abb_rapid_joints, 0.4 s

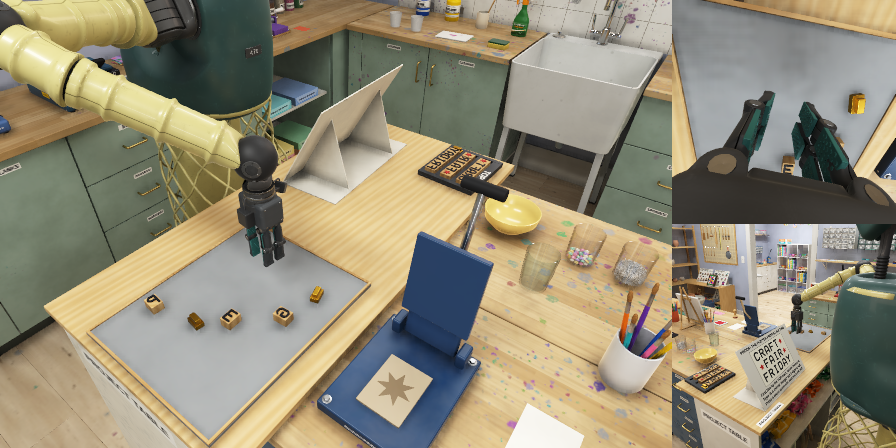R joints 118 61 40 108 97 63 -46, 677 -418 89, 0 1 -100, 100 -8 0, 35. Torso joints 755. Base. Camera 1296 -906 770, -51 60 -62, 76 65 0
MoveAbsJ [118.5,60.9,40.1,108.0,96.7,62.8,-45.7], vmax, fine, tool0;
g_MoveTo 35.2;
Set_torso [754.8];
Set_base [0.0,0.0,0.0];

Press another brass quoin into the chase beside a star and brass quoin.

MoveAbsJ [121.2,68.0,37.5,102.9,96.4,65.5,-56.4], vmax, fine, tool0;
